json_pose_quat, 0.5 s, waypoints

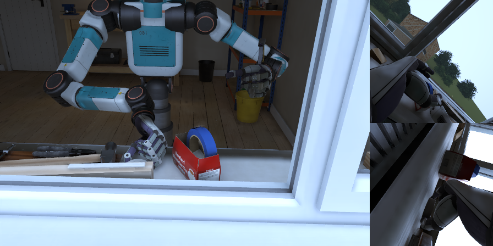R 641 24 10, 81 -38 -45, 42 91 0, 30, tips 15 11 122, 15 77 123, 6 35 84, -8 31 76, -18 32 68. L 500 269 202, 45 -89 0, -89 -45 0, 55, tips 15 -13 122, 24 -83 123, 6 -82 123, -9 -31 78, -19 -32 70. Camera 1270 138 419, -91 -1 -41, -2 100 2
{"right": {"position": [0.641, 0.024, 0.010], "rotation": [0.510, 0.182, 0.833, -0.114], "gripper": 0.030, "thumb": [0.015, 0.011, 0.122], "index": [0.015, 0.077, 0.123], "middle": [0.006, 0.035, 0.084], "ring": [-0.008, 0.031, 0.076], "little": [-0.018, 0.032, 0.068]}, "left": {"position": [0.500, 0.269, 0.202], "rotation": [0.369, 0.603, -0.371, 0.602], "gripper": 0.055, "thumb": [0.015, -0.013, 0.122], "index": [0.024, -0.083, 0.123], "middle": [0.006, -0.082, 0.123], "ring": [-0.009, -0.031, 0.078], "little": [-0.019, -0.032, 0.070]}}

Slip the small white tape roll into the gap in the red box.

{"right": {"position": [0.642, 0.027, 0.077], "rotation": [0.418, 0.241, 0.869, -0.113], "gripper": 0.013, "thumb": [0.015, 0.028, 0.120], "index": [0.017, 0.059, 0.121], "middle": [0.007, 0.032, 0.076], "ring": [-0.008, 0.029, 0.069], "little": [-0.015, 0.030, 0.060]}, "left": {"thumb": [0.015, -0.012, 0.122], "ring": [-0.009, -0.031, 0.077], "little": [-0.018, -0.032, 0.070]}}
